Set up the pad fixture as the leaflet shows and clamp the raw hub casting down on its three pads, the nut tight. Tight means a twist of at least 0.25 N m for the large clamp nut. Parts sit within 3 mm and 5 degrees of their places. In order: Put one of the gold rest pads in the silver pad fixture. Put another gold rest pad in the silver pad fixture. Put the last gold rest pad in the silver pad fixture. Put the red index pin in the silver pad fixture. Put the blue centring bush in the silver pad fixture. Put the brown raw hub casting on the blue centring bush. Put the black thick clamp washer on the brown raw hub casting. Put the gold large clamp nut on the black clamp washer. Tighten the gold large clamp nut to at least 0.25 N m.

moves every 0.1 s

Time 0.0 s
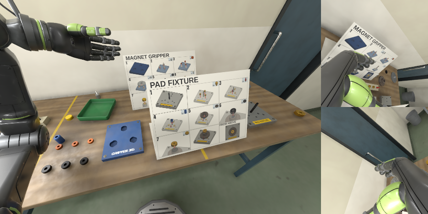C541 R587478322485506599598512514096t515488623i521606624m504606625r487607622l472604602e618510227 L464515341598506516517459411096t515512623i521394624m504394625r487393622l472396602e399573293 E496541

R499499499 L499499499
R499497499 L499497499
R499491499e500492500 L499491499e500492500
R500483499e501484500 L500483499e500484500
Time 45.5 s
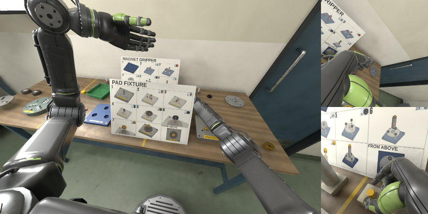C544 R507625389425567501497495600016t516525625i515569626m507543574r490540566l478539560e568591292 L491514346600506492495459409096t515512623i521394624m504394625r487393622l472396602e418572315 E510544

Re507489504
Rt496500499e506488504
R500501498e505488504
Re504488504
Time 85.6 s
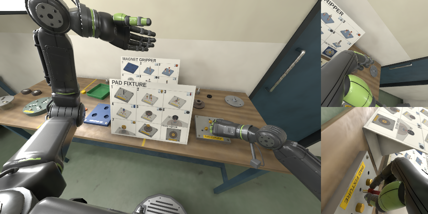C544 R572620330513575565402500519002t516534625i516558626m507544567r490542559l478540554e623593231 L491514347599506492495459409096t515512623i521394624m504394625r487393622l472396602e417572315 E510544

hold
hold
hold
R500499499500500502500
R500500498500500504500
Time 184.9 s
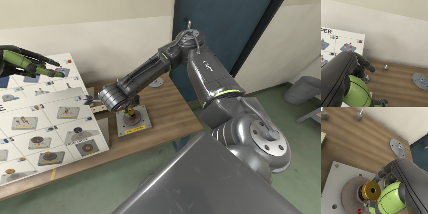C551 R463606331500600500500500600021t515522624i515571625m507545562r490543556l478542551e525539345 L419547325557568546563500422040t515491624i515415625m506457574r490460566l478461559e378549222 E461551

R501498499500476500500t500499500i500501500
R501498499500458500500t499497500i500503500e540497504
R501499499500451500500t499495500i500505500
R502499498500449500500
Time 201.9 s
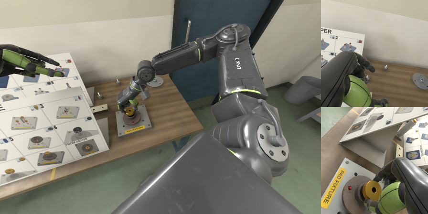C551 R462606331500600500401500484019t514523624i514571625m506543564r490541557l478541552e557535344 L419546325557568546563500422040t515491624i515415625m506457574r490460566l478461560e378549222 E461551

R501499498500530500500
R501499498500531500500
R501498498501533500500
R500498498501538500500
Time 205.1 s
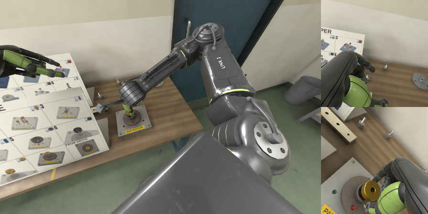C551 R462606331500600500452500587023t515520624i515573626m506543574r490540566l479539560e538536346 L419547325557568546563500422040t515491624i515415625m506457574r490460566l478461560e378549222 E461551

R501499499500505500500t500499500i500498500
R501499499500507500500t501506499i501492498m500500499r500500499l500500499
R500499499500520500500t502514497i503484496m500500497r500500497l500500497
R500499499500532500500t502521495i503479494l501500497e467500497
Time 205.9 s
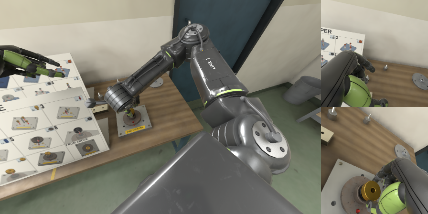C551 R463607331500600500488500599019t510522624i516570625m507543570r490540562l479540556e527536345 L419547325557568546563500422040t515491624i515415625m506457574r490460566l478461560e378549222 E461551

R500498499500501500500m500500497r500500497l500500498
R500499499500512500500
R499499499500524500500t508521495m500500497r500501497l500501498
R499499499500520500500
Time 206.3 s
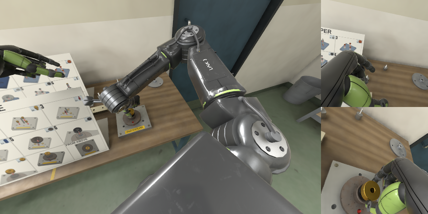C551 R462607331500600500505500600019t512522624i516570626m507543566r490541558l479540553e522537344 L419547325557568546563500422040t515491624i515415625m506457574r490460566l478461560e378549222 E461551

hold
Rt509521495m500501498r500501499l500501499
hold
Rt508517496i501484496
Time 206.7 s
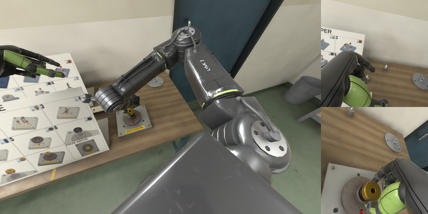C551 R462606331500600500512500599020t513522624i516570626m507544563r490542557l478541552e521538344 L419547325557568546563500422040t515491624i515415625m506457574r490460566l478461560e378549222 E461551

R501499499500498500500t502507499i500494499m500500501
R501499499500494500500t499499500i500501500m500499501r500499500l500499501
R501499499500482500500t499497500i500503500e514495502
R501499499500468500500t499495500i500504500
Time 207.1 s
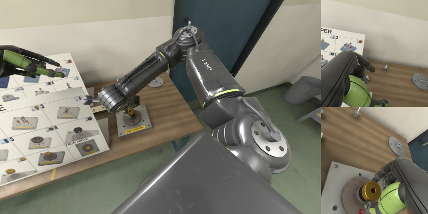C551 R463607331500600500504500600022t513521624i516572626m507544564r490541557l478541552e524537344 L419547325557568546563500422040t515491624i515415625m506457574r490460566l478461560e378549222 E461551

R502498499500461500500t501494500i500506500m500500504r500499502l501499502
R502499499500459501500t501496500i499505500m500500506r500499506l501498503e542498503
R501499499500459501500t502499500m500500506l501499505
R501498498500461500500i499501499m500500506
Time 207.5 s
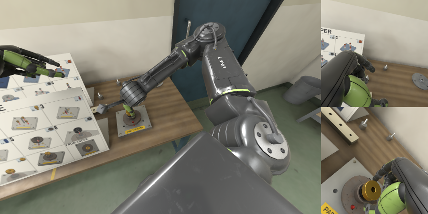C551 R462607331500600501448500585030t513515624i516578626m507543569r491540561l479539555e541536346 L419547325557568546563500422040t515491624i515415625m506457574r490460566l478461560e378549222 E461551

R501498499500474501500r500500502l500500503
Rt501500500r500500502
R500499499m500500501r500500502l500500502
Rr500500502
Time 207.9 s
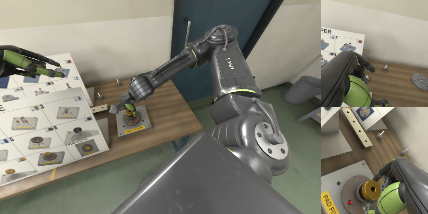C551 R462606331500600501425499566030t515516624i515578625m507543573r491540564l479539559e548537345 L419547325557568546563500422040t515491624i515415625m506457574r490460566l478461560e378549222 E461551

hold
hold
R500500500500501500500t500505500i500496500
R500500500500503499500
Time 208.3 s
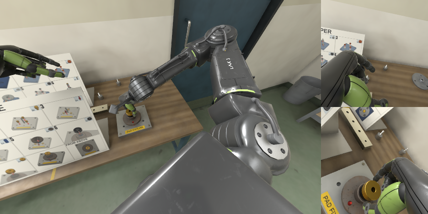C551 R462607331500600501426500567027t515518624i515576625m507543574r491540565l479539559e548537345 L419547325557568546563500422040t515491624i515415625m506457574r490460566l478461560e378549222 E461551

R500499500500504500500i500496500
R500499500500504500500t500504500i500496500
R500499499500505500500
R500499499500507500500t500499500i500496500
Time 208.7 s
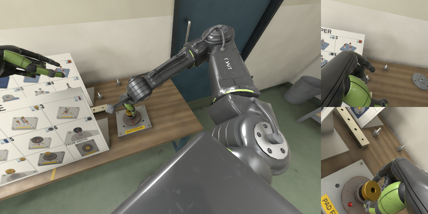C551 R462607331500600500431500572022t514521624i515573625m507543574r491540565l479539559e546537345 L419547325557568546563500422040t515491624i515415625m506457574r490460566l478461560e378549222 E461551

R501499499500515500500t501504500
R500499499500523500500t502512498i501489498m500501498r499501498l500500498e474498500
R500500499500524500500t502521495i502483496m500500497r500500497l501500497
R500499499501522500500t502520495i502482496m500500497
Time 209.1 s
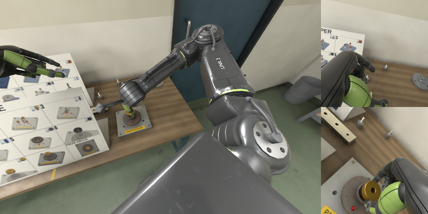C551 R462607331500600500456500590019t513523624i515571625m507543571r490540563l479539557e538537346 L419547326557568546563500422040t515491624i515415625m506457574r490460566l478461559e378549222 E461551

R500499500501519500500t504518496i502485497m500500497r500500497l501501497
R501499500500516499500t506519495i502483495m500500497r500500497e482497498
R501499500500510499500t509519495m500500497l500500498
Rm500500497r500500497l500500498
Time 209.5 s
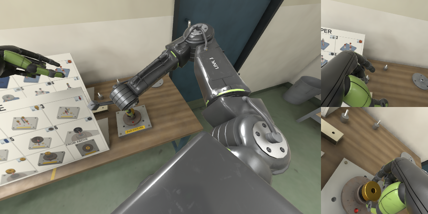C551 R462607331500600500474500597019t510522624i516570625m507543568r490540560l479540555e531536345 L419547325557568546563500422040t515491624i515415625m506457574r490460566l478461560e378549222 E461551

Rt510520495i501484496m500500497l500500498
hold
R501499499500501500500t510520495m500500497r500501498l500501498
R501499500500506500500
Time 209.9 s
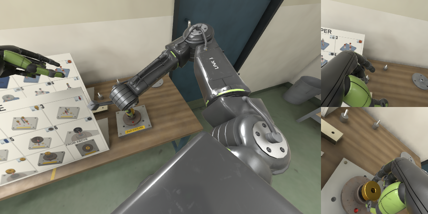C551 R462607331500600500475500597019t512523624i516570625m507543564r491541558l479540552e531536345 L419547325557568546563500422040t515491624i515415625m506457574r490460566l478461560e378549222 E461551

R500499500500509500500
R500499499500507500500t510520495m500501499r499501499l500501499
hold
hold
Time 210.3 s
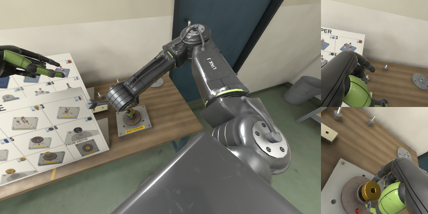C551 R462607331500600500482500598020t512522624i516570625m507544563r490541556l478542551e528536345 L419547326557568546563500422040t515491624i515415625m506457574r490460566l478461560e378549222 E461551

R500499500500502500500t511524493i501481494m500501500r500502499
R500499500500503500500t512528491i502477492
R500499500500506501500t512529491i502476492
R500499500500509501500
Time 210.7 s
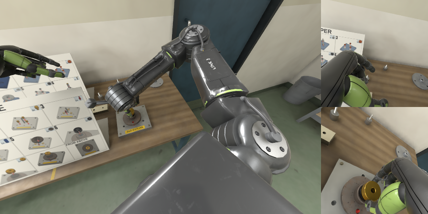C551 R462607331500600500488500599020t513522624i516570625m507545563r490543556l478542551e527537345 L419547326557568546563500422040t515491624i515415625m506457574r490460566l478461560e378549222 E461551

R500499500500510500500
R500499500500510500500
hold
R500499499501503500500
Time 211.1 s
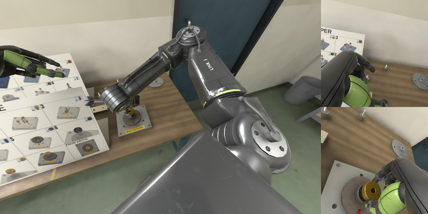C551 R462607331500600500497500600020t512522624i516570625m507545563r490543556l478542551e525537345 L419547326557568546563500422040t515491624i515415625m506457574r490460566l478461560e378549222 E461551

Rt513530490
hold
R501498500500501500500t510523494i502482495
R501498500500499500500t503508499i500494499
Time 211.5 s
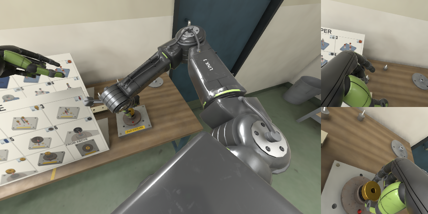C551 R462607331500600500497500600020t513522624i516570625m507545563r490543556l478542551e524537344 L419547325557568546563500422040t515491624i515415625m506457574r490460566l478461560e378549222 E461551

R500499500500494500500t499499500i500501500
R500499500500477500500t500497500i500503500e521496503
R501499499499460500500t500496500i500505500
R502499499500453500500t501494500i500507501m500499505r500498504l500498504
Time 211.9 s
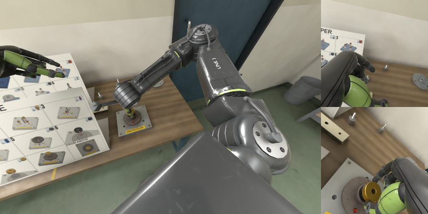C551 R462607331501600500456500590027t513518624i516574625m507545563r490543556l478542551e534536346 L419547325557568546563500422040t515491624i515415625m506457574r490460566l478461560e378549222 E461551

R503499499500451501500t502495500i500504501m500499506l500499503e552502500
R502499498500452501500t502498500i499502500m500500506r500498507l501498506
R501499498500455501500m500500506r500500504
R500498499500471501500t501501500m500499505r500500502l500500503
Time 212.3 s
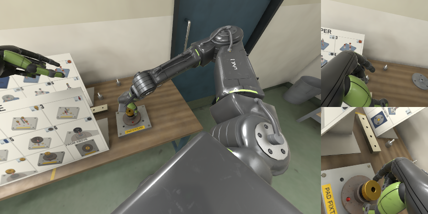C551 R462607331500600501410500544031t515515624i515577625m507544571r490541563l479539557e553537345 L419547325557568546563500422040t515491624i515415625m506457574r490460566l478461559e377549222 E461551

R500498499500489501500r500500502l500500502
Rm500500502r500500502l500500502
hold
Rr500500502
hold
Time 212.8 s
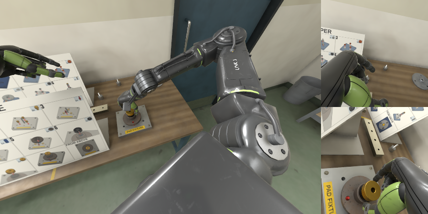C551 R462607331500600501408499540030t515515624i515577625m507544574r490541565l478539559e555537344 L419547325557568546563500422040t515491624i515415625m506457574r490460566l478461560e378549222 E461551

Rr500499501
R501500498
hold
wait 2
R500498500500501500500t500505500i500495500
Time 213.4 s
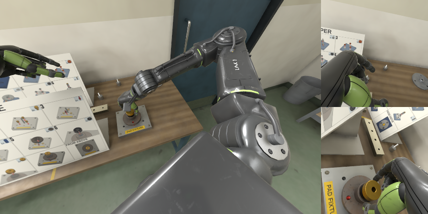C551 R462607331500600501408499540030t515515624i515577625m507544574r490540566l478539559e555538344 L419547325557568546563500422040t515491624i515415625m506457574r490460566l478461560e378549222 E461551

R500498500500502500500
R499498500500503500500t500505500i500495500
R500499499500504500500t500504500i500495500
R500499499500505500500t500504500i500501500
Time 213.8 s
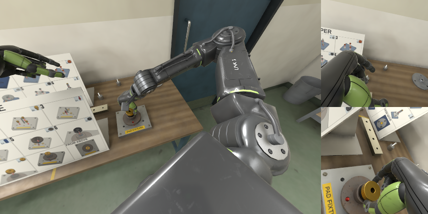C551 R462607331500600500410500544023t515520624i515573625m507544574r490540566l478539559e554538344 L419547325557568546563500422040t515491624i515415625m506457574r490460566l478461560e378549222 E461551

R500499499500508500500t500504499i501495499
R501499499500518500500t501515497i502484497m500500497r500501498l501500498e484497501
R501499499500527500500t502524493i503476493r500500497
R500499498500531500500t503520495i502480495m500500497l501500497
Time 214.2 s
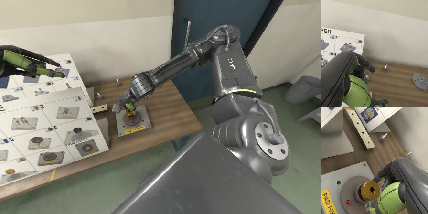C551 R462606332500600500420500560020t513522624i515571625m507544573r490540565l479539558e549537345 L419547325557568546563500422040t515491624i515415625m506457574r490460566l478461560e377549222 E461551

R499499498500532499500t506522494i503479493m500500497r500500497e466497502
R499499498500530499500t509525493i503477492m500500497r500500497l500500498
R500499499501527500500t512526492i503475492m500500497r500500497l500500498
R501499499501523500500i502476492m500500497r500500497l500501498
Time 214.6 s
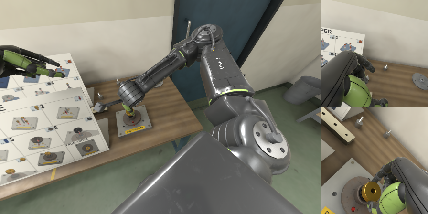C551 R462607331499600500459500591019t507523623i517569625m507544568r490540561l479539555e536537346 L419547325557568546563500422040t515491624i515415625m506457574r490460566l478461560e378549222 E461551

R501499499500519499500t515527492m500500497l500501498e477497497
R500498499500512500500m500500497r500501497l500501498
hold
Rt514525493m500501497l500501498
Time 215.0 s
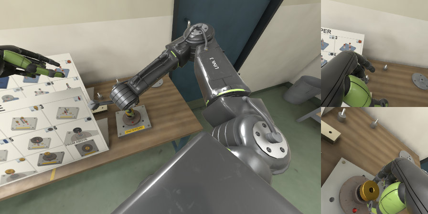C551 R463607331500600500476500597017t509524623i515568625m507544565r490541558l479541553e530536345 L419547325557568546563500422040t515491624i515415625m506457574r490460566l478461560e377549222 E461551

Ri503478493r499501499
Rt511520495i502483495m500500499
Rt504507499i501494499m500499501r500501500l500500501
R497497498t500499500i500501500m500499502r501499501l500499501
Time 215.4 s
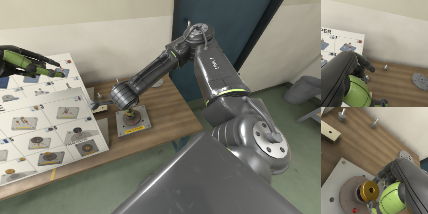C551 R463607332500600500476500597018t508523623i515569625m507544563r490542557l478541552e530536345 L419547326557568546563500422040t515491624i515415625m506457574r490460566l478461559e377549222 E461551

R497495498t500497500i500503500
R498493499t501495500i500505500
R500492501499500503500t505483500i500518500m500500504r500499502l500500502
R503490505498500506500t507479500i500518500m500500506r499501505l500500503
